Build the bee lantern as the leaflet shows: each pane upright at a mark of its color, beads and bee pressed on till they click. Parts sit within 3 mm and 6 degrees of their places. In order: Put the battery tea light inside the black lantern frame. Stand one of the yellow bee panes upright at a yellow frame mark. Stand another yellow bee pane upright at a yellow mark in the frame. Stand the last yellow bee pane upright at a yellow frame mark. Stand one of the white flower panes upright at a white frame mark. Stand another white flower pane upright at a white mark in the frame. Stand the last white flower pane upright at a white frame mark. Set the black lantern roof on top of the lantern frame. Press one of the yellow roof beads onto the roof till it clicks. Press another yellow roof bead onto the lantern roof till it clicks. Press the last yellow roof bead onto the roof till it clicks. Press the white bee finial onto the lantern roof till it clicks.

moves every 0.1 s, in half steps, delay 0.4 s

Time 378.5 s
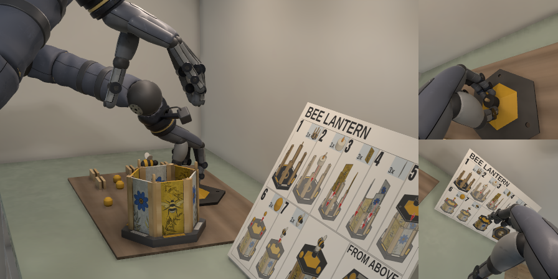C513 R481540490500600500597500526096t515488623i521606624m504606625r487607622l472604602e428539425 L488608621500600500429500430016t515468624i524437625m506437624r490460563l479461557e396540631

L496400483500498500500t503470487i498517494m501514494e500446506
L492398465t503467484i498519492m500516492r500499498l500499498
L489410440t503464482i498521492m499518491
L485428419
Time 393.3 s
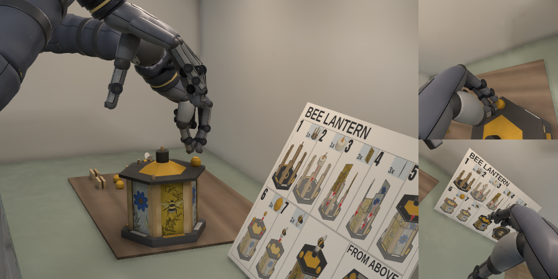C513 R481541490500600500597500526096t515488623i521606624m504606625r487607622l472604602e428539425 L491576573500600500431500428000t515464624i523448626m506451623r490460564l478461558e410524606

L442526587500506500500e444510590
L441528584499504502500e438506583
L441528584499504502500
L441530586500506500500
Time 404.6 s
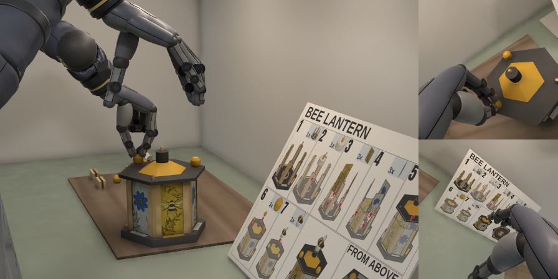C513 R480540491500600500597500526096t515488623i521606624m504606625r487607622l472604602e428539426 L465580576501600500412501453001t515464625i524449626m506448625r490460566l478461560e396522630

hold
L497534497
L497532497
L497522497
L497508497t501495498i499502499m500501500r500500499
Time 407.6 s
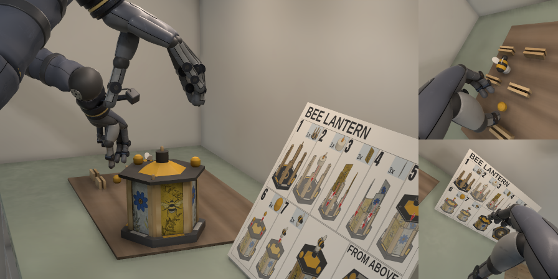C513 R481540490500600500597500526096t515488623i521606624m504606625r487607622l472604602e428539426 L444604650500600500471500404032t515477625i524429625m506430625r490460566l479461560e365533656

L499520497
L500534500
L500542500t500495500i500504500m500504500
L500538500t500494500i500510500m500510500
L500526500t500494500m500505500
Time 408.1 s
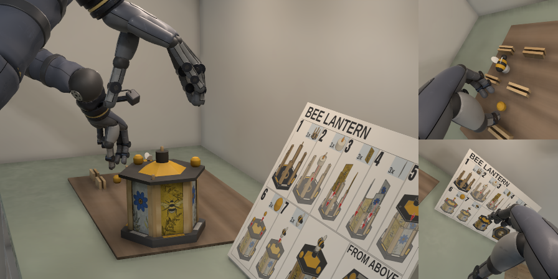C513 R481540490500600500597500526096t515488623i521606624m504606625r487607622l472604602e428539426 L444605649500600500471500404032t515477625i524429625m506430625r490460566l479461560e365534656

L500512500t500495500i500505500m500505500
Lt500497500m501500500
Lt501489497i499505499m500506498r500500499l500499499
L499502502t503475491i498513496m499513495r500500497l501499498
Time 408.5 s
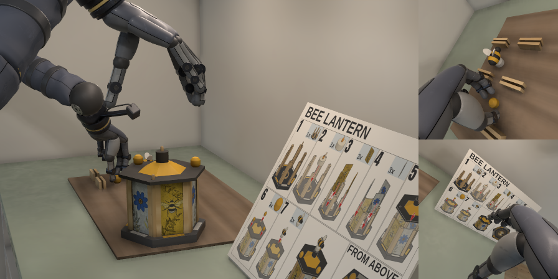C513 R481540490500600500597500526096t515488623i521606624m504606625r487607622l472604602e428539426 L444613649500600500471500404022t515472625i524436625m506436625r490460566l479461560e367537655

Lt504466484i497517493m499517492l501500497
Lt502476491i498512496m499512495r500500497l501499497
L500488500t501486495i499507498m500508497r500500497
L501474496500502500500t501490497i499505499m499506498r500500497l501500498e499482502
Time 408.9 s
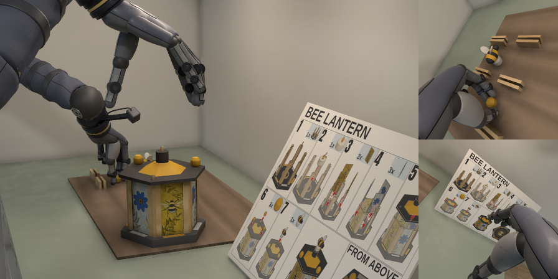C513 R481540490500600500597500526096t515488623i521606624m504606625r487607622l472604602e428539426 L444614649500600500471500404013t515467624i524440625m507439625r490460565l478461559e367537655

L505454481500506500500t500495498i499503499m500504499r500500497l500500498
L512442459500510500500t500503500i500499500m499500500l500500498
L520442433500514500500r500499499
L525450413500516500500t500499500m500501499r500499501l500500501
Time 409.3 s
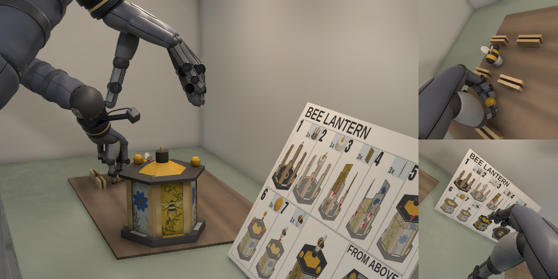C513 R481540490500600500597500526096t515488623i521606624m504606625r487607622l472604602e428540426 L444613650500600500471500404010t515466624i524441625m506440625r490460562l479460556e366536655

L528458406500516500500t500493499i499503499m500504499e549482474
L529458404500514500500t501488497i499505498m500505498r499499499l500499500e551478468
L529458404499514502500t501486496i499506498m500506497l500499498e552478465
L527458403499516502500i499506498m500507497r500499497
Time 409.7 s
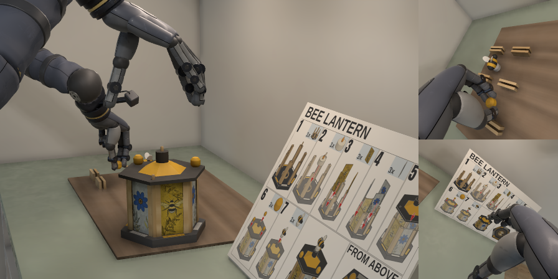C513 R481540490500600500597500526096t515488623i521606624m504606625r487607622l472604602e428539426 L447601639500600500463500407014t515469624i524440625m506439625r490459559l479460554e370532653

L529458404500516500500l500499498
L529458404500516500500t500489497r500499498l500499498
L528458406500516500500t500490497i499505499e549476451
L528456406498516499500t500491497i499504499m500506498r500499499
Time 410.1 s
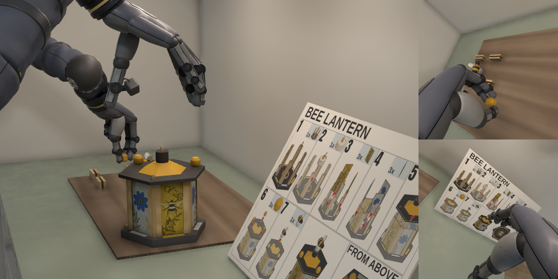C513 R481540490500600500597500526096t515488623i521606624m504606625r487607622l472604602e428540426 L453592618500600500453500412011t515466624i524441625m506440625r490458559l478459553e382527646

L527456403498514499500t500492498m500505498r500499499
L527458403500514500500t500493498i499503499m500504498
L528458406500516500500t500495498i500502499e543476433
L528458406500516500500t500495499m500503499e536472435
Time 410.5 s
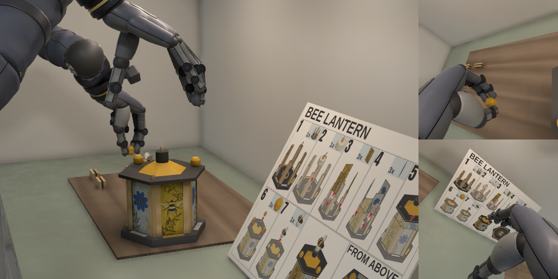C513 R481540490500600500597500526096t515488623i521606624m504606625r487607622l472604602e428539426 L460583597500600500442500418011t515467624i524442625m506440625r490458557l478458551e393523635

L526458405500516500500i500501500r500501501l501501501
L528458406498516499500t500492498i499503499m500504498
L528470408498514499500t500491498m500505498
L525490415501514498500t500493498r499499499l500500499
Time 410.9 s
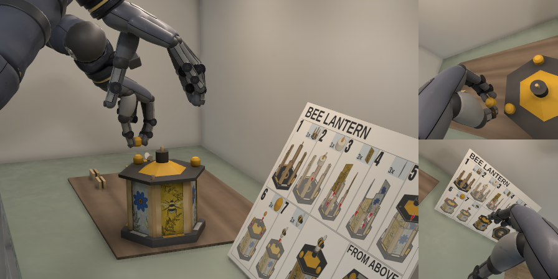C513 R481540490500600500597500526096t515488623i521606624m504606625r487607622l472604602e428539426 L466574577500600500434500425012t515468624i524442625m506440625r490457556l478458551e402518621

L518522438501512498500t500494498i500502499
L510550463500510500500t500495499m499504499e510522474
L506552485498508499500i500501500r500500501l500500501e506520491
L501536496t501493498i499502500m500504498
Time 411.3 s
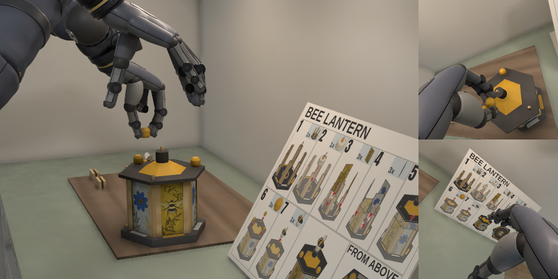C513 R481540490500600500597500526096t515488623i521606624m504606625r487607622l472604602e428539426 L472566556500600500426499433012t514467624i523442625m507440625r490458557l479459552e409517605

L499518502500502500500m500504498r501500500
Lt500495498l501500500
Lt500496499i500501499m500503499r500501500l501500500
Li500502499r500501501l501500501
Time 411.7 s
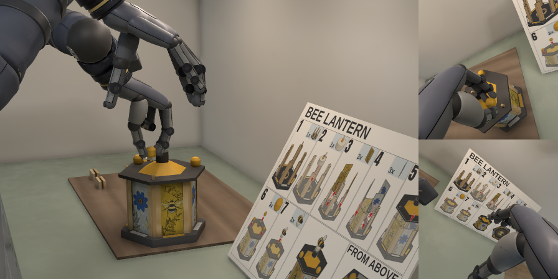C513 R481540490500600500597500526096t515488623i521606624m504606625r487607622l472604602e428539426 L474575549500600500421500438012t514468624i524441625m506440625r490457557l478459551e410521602

L500500500t500492498i500503499m500505498
L500508500t500489497i499504499m500506497r500499500l500500499
L503518499499500497500r499499499
L503522499r499499498
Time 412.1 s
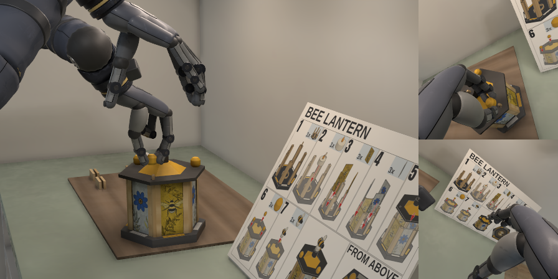C513 R481540490500600500597500526096t515488623i521606624m504606625r487607622l472604602e428539426 L474577549500600500421500439012t515468624i523441625m506440625r490458557l478459552e410521602

L500522500t501491498m499506498
L500520500
L500516500
L500510500t500493498i500502499m500505498
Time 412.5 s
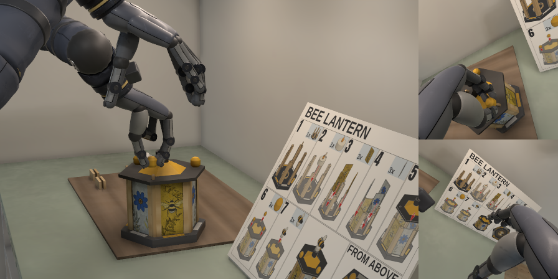C513 R481540490500600500597500526096t515488623i521606624m504606625r487607622l472604602e428539426 L475579549501600500421500439011t514467624i523442625m507440625r490457557l478459551e411523602

Lt500495499m500504499
Lt500497499i500501500m500503499r500501501l501500501
Lr500501502l501500502
Lt500498499i500501500m500502499
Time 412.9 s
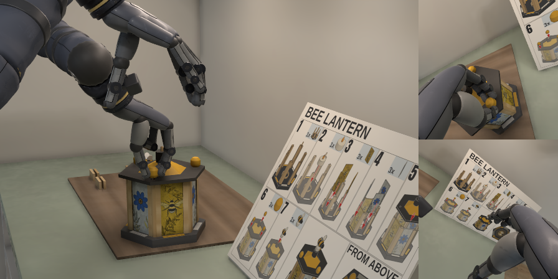C513 R481540490500600500597500526096t515488623i521606624m504606625r487607622l472604602e428539426 L475583549501600500421500439011t515467624i523442625m506440625r490457556l478459551e411525602

Lt500499500i500500499m500501500r500499500l499500500
Lt500501500m500499500r500499498
L500502500t500502500i500498500m500498500l500500499
Lt500503500i500496500m500496500
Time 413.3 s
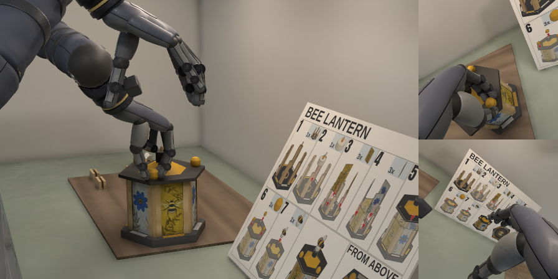C513 R481540490500600500597500526096t515488623i521606624m504606625r487607622l472604602e428539426 L475583549501600500421500439012t515468624i524441625m506440625r490458558l479459552e411525602

Lt500504500i500495500m500496500
Lt500503500m500496500
Lt500501500m500497500
hold
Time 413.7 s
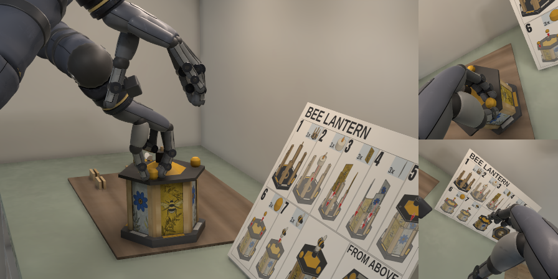C513 R481540490500600500597500526096t515488623i521606624m504606625r487607622l472604602e428539426 L475583549501600500421500439015t514470624i524440625m506439625r490457556l478459552e411525602

L499498502
L499496502m500501500
L498488499m500500501
L498480499t501495500i500501501m500503500r500503510l501502508
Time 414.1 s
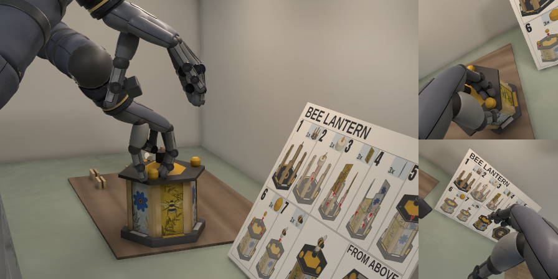C513 R481540490500600500597500526096t515488623i521606624m504606625r487607622l472604602e428539426 L475583549501600500421500439023t514473624i524436624m506434625r490457556l478459551e411525602

L498476499t501494500i500502501m500505500
L497476501501500503500i500503501m500506500
Lt500495500i500505500m500505500
L498494499500500500500t500496500i500506500m500505500
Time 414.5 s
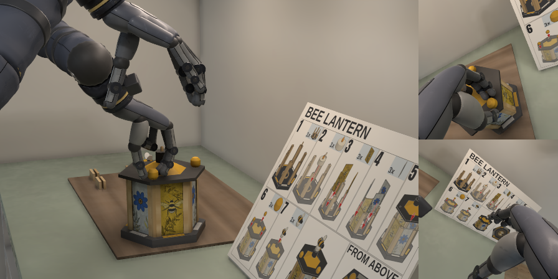C513 R481540490500600500597500526096t515488623i521606624m504606625r487607622l472604602e428539426 L475581549501600500421500439022t514472624i524436625m506435626r490458558l478460553e411524602

L500500500t500496500i500506500m500505500
Lt500496500i500506500m500505500
L500508500t500495500i500506500m500505500
L498516499t500495500i500505500m500505500
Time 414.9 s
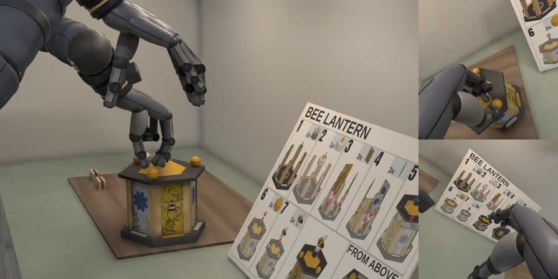C513 R481540490500600500597500526096t515488623i521606624m504606625r487607622l472604602e428539426 L474578549500600500421500439009t515465624i524441626m506442625r490460566l479461559e410523602

L500520500t500495500
L499524497t501488495i498508497m500506497r500500499e501506498
L499532497t503472487i496515493m499512493r500500497l500500498
L500538500t505462477i493521489m498517489l501500497
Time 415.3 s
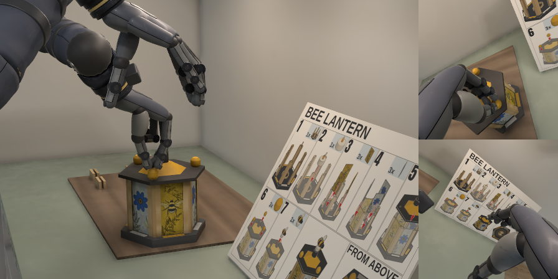C513 R481540490500600500597500526096t515488623i521606624m504606625r487607622l472604602e428539426 L474579549500600500421500439000t515460625i524448626m506448625r490460566l479461559e411524602

L500536500t504468483i493518492m498514492r500500497
Lt503476488i493511495m499510494r500500497l501499498
Lt502482492i494509496m499508496l500500498
Lt502484493i496508496m500506497r500499498l500499498
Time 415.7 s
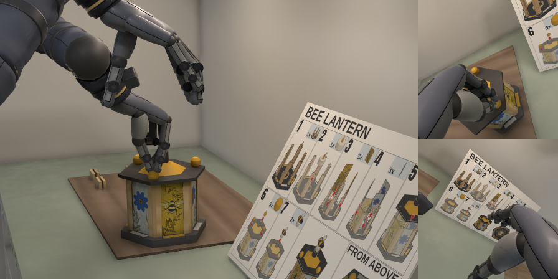C513 R480540490501600500597499526096t515488623i521606624m504606625r487607622l472604602e428539425 L474580548502600500421501439000t515455623i526452624m506452623r490460564l479461558e411524602

Lt503481491i498511495m500506497r500499498
L497522512t503483493m501505499
L500506511500498504500t501486494i497509496m499504499r500499499
L500474511500492504500t501496498i499501499m500497501r500500501l500500501
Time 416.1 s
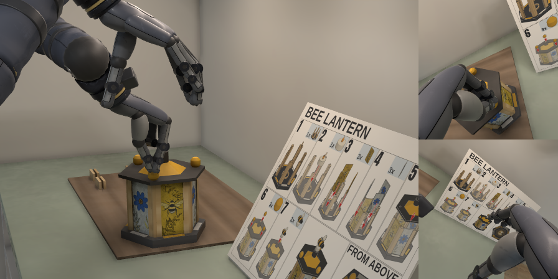C513 R480540490500600500597500526096t515488623i521606624m504606625r487607622l472604602e428539425 L475580547502600499420501439000t514455623i522451625m505454621r490460561l479460555e411524601

L500440517501484503500t500513501i501487501m501483503r500501503l500500502
L495428535500478500500t500526502i501477501m501478502r500502504e493458508
L490444558500474500500t499527502i501481500m500482501l500500502
L489478582500472500500i499485499m500485500r500500502l500500502
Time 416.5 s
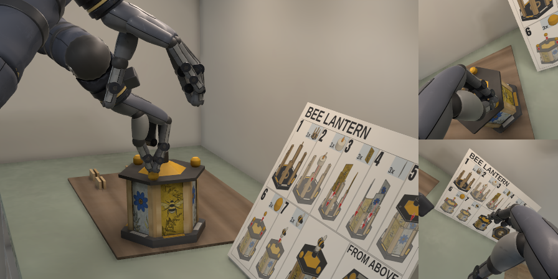C513 R481541490500600500597500526096t515488623i521606624m504606625r487607622l472604602e428540426 L474578549500600500422500437000t515454623i524450625m506452624r490459560l479460554e411523601

L492506598500470500500m500492500r500500502
L491522606500468500500t500502500e480510557
L488526607502466501500i500499500r500499501l500501501e476510557
L487524604502468501500r500499501e478514551
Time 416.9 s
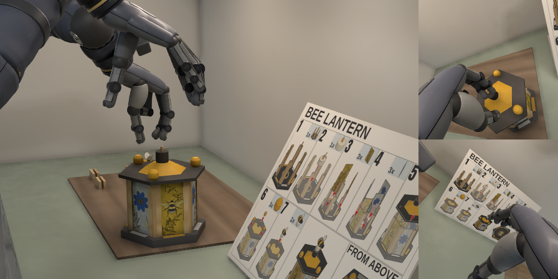C513 R481540490500600500597500526096t515488623i521606624m504606625r487607622l472604602e428539426 L473567560500600500435500424036t515480625i525428626m506430625r490461564l478460557e408517607

L488524603500468500500l501501502e477512549
L488526603500468500500l501500501
L487526604500468500500
L489526605500468500500
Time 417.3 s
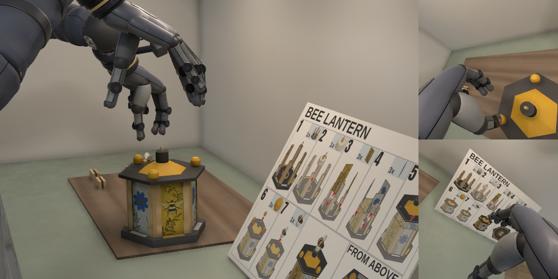C513 R481540490500600500597500526096t515488623i521606624m504606625r487607622l472604602e428539426 L470572583500600500455500411042t515482625i524425625m507425625r490460566l478460559e403520619

L490524603500468500500
L488524603502466501500e478510530
L488524603502468501500e482508525
L490524603500468500500e482512523
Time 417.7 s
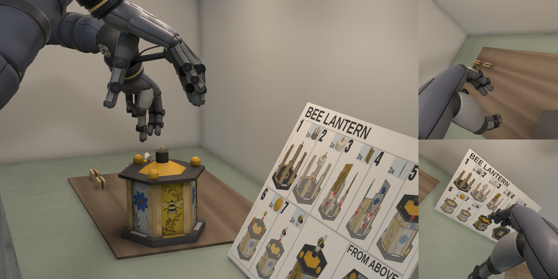C513 R481540490500600500597500526096t515488623i521606624m504606625r487607622l472604602e428539426 L468578606501600499478500402042t515482625i524425625m507425625r490460566l479460559e397523629

L490526603500468500500e484512519
L488524603500468500500
L488524603500468500500
L488524603500468500500
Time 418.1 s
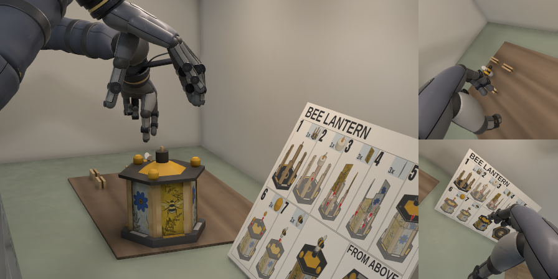C513 R481540490500600500597500526096t515488623i521606624m504606625r487607622l472604602e428540426 L465583628500600500502500400042t515482625i524425625m507425625r490460566l479460559e392526636

L489526599502468501500
L491530583502472501500
L494532560501478498500
L496532533501486498500
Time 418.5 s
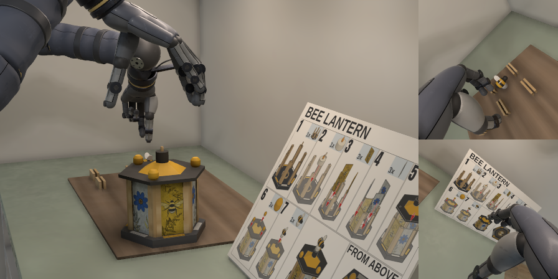C513 R481540490500600500597500526096t515488623i521606624m504606625r487607622l472604602e428540426 L463588651500600499526499404042t515482625i524425625m507425625r490460566l479460559e390530638

L498528510
L500516500
hold
hold
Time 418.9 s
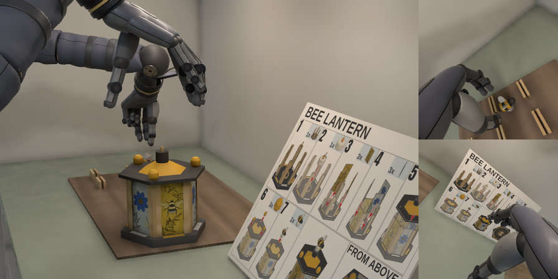C513 R481540490500600500597500526096t515488623i521606624m504606625r487607622l472604602e428540426 L461595664500600499542499409042t515482625i524425625m507425625r490460566l479460559e392534636

L500510500
L500522500e507502494
L501540498e508514490
L500550500t500495500i500504500m500504500
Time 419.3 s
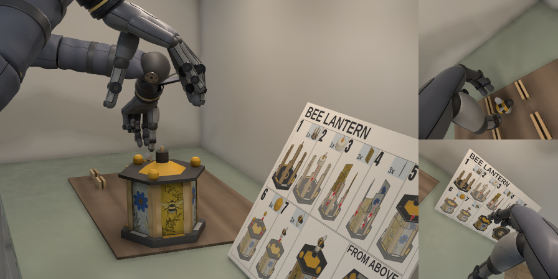C513 R481540490500600500597500526096t515488623i521606624m504606625r487607622l472604602e428540426 L461597664500600500543500410042t515482625i524425625m507425625r490460566l479460559e392536636

L498546499t500487500i500512500m500512500
L500530500t500487500i500512500m500512500
L500514500t500495499i500502500m500502499
Lt502482494i499509497m499509496r500500498l500500498
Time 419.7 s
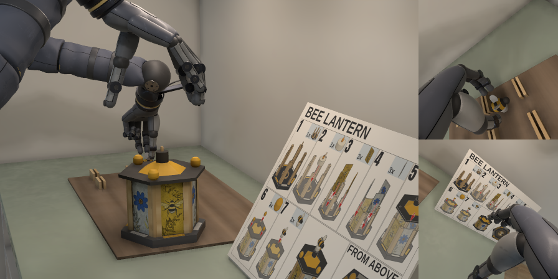C513 R481540490500600500597500526096t515488623i521606624m504606625r487607622l472604602e428539426 L461605664500600500543500410041t515481625i524425625m507426625r490460566l479460559e393539634

Lt504467486i498516494m499516493r500500497
Lt505459478i497523491m499522490l500500497
L500498500t505461479m499520491r500500497
L500490500i496521492r500500497l501500498
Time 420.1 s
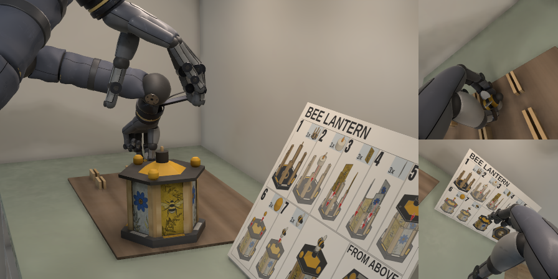C513 R481540490500600500597500526096t515488623i521606624m504606625r487607622l472604602e428539426 L461609664500600500543500409019t515469624i524435625m506435624r490460566l479460559e394541633

L500482500500502500500t505463480i496520492r500500497l501499498
L500474494500510500500t505466483i496518493m499518491r500500497l501499498
L501470486500518500500t504471487i497517494m500516493r500500497l500500498
L504468467500526500500t503475489i497514495m500514494l500500498
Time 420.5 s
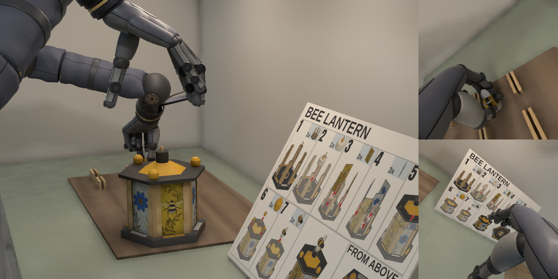C513 R481540490500600500597500526096t515488623i521606624m504606625r487607622l472604602e428539426 L461608664500600500543500409015t515466623i525437625m506436625r490460562l479460556e394541634

L507468449500534500500t503478491i498513496m500512495r500499497l500500498
L509470439500538500500t502480493i498512497m500511496l500499498e486472518
L510470437500538500500t502481493i498511497
L510472437499538502500r499499499
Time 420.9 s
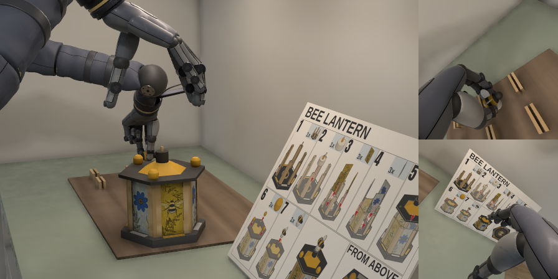C513 R481540490500600500597500526096t515488623i521606624m504606625r487607622l472604602e428539426 L462602661500600500531500405015t515466623i524436625m506436625r490460559l479460553e390537638

L510472437499538502500t502481493i498510497m500510496l500499499
L510472437500538500500r499498499
L510470437500538500500t502479492i498511496
L510470437500540500500t502478492m499511495e497480503
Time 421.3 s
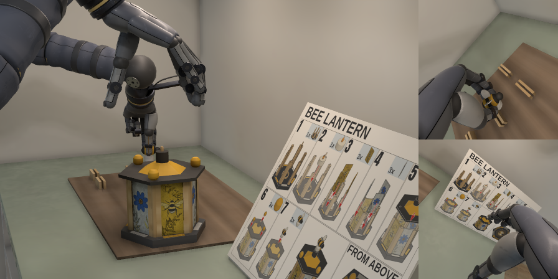C513 R481540490500600500597500526096t515488623i521606624m504606625r487607622l472604602e428539426 L464596647500600500503500400016t515467623i524436625m506437625r490459557l479459551e387532641

L512470436498540499500e497478501
L510472437498538499500t503477491i498512496m499512495e503480497
L510472437500538500500t503475490i498513496
L510470435500538500500m500513495
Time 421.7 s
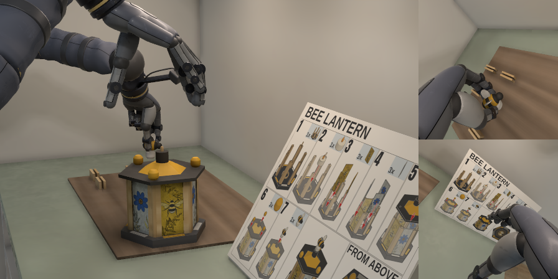C513 R481540490500600500597500526096t515488623i521606624m504606625r487607622l472604602e428539425 L466590634500600501474501403016t515467623i524436625m507437625r490457556l478458551e386528642

L510472437500538500500t503474490
L510472437500538500500t503475490
L510472437499538502500m499512495
L510472437497540501500t502477491i498512496e505484493
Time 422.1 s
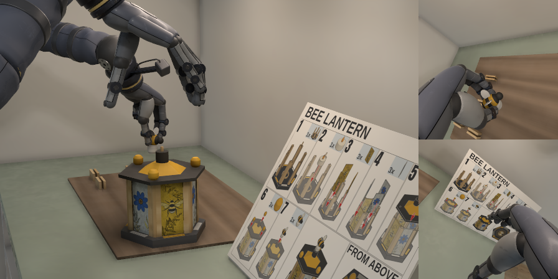C513 R481540490500600500597500526096t515488623i521606624m504606625r487607622l472604602e428539426 L468583620500600500447500415016t515467623i523436625m506437625r490457556l478458551e387524641

L510470437498540499500t502479492i499511496m499511495e506480491
L510470437500538500500
L510472437500538500500t502480493i499510497
L511472438498538499500m500510496
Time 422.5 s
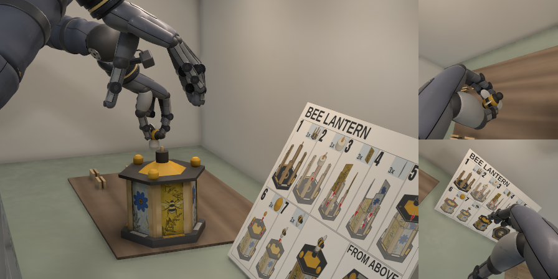C513 R481540490500600500597500526096t515488623i521606624m504606625r487607622l472604602e428539426 L471577606499600500425500434016t515467624i523436625m506437625r490457556l478458551e388522640

L510472437498538499500
L509470439500538500500
L510470437500538500500e514486482
L510470437500538500500e514486480
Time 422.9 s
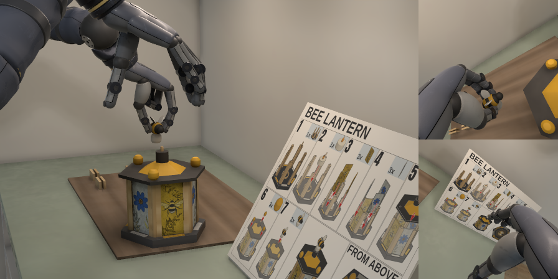C513 R481540490500600500597500526096t515488623i521606624m504606625r487607622l472604602e428540426 L473571592500600500409500458016t515468624i524437625m506437625r490457556l478458551e390519637

L510472437500538500500e514490480
L511472440498538499500e518494477
L510474442498536499500e514496480
L507490455498530499500
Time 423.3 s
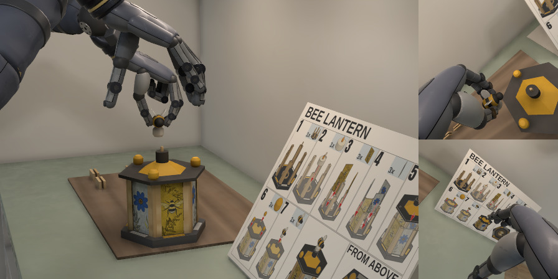C513 R481540490500600500597500526096t515488623i521606624m504606625r487607622l472604602e428539426 L475565579500600501401500486016t515468624i524437625m506437625r490457556l478458551e393517633

L503508469500522500500
L503518486500514500500
L501516496
hold
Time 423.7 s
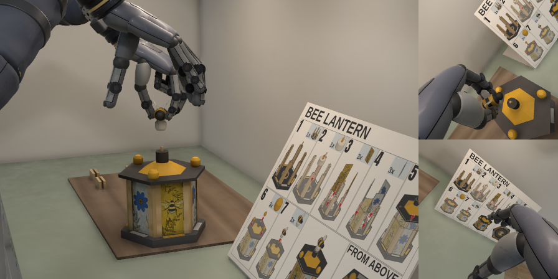C513 R481540490500600500597500526096t515488623i521606624m504606625r487607622l472604602e428539426 L477560567500600500401500512016t515468624i524437625m506437625r490457556l478458551e397516628

L497504501
hold
hold
L498504499499502497500
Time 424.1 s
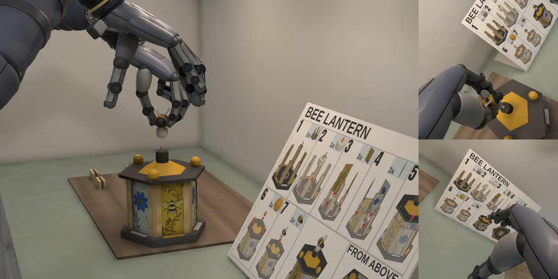C513 R481540490500600500597500526096t515488623i521606624m504606625r487607622l472604602e428539426 L478563565500600500402500518016t515468624i524437625m506437625r490457556l478458551e398518628

L496510500498502495500
L497516501498502495500
L497520501
L500522500
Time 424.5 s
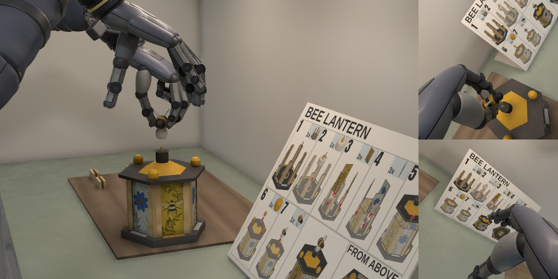C513 R481540490500600500597500526096t515488623i521606624m504606625r487607622l472604602e428539426 L477564565501600500402501519016t515468624i524437625m506437625r490457556l478458551e397519629

L500518500
L500510500
Lt502479492i498511496m499511495
hold
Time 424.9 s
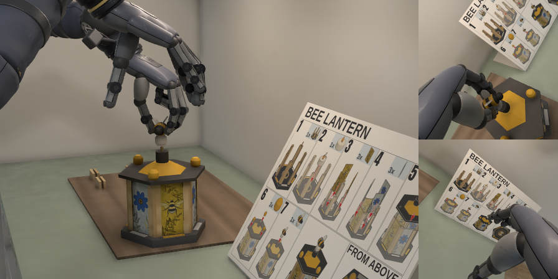C513 R481540490500600500597500526096t515488623i521606624m504606625r487607622l472604602e428539426 L477568565503600499402503520016t515468624i524437625m506437625r490457556l478458551e397521630

hold
L500506500t504467485i497517494m500517492
L500512500t505461480i497520492m500520490
L498518499t506459478i497521491m499521489
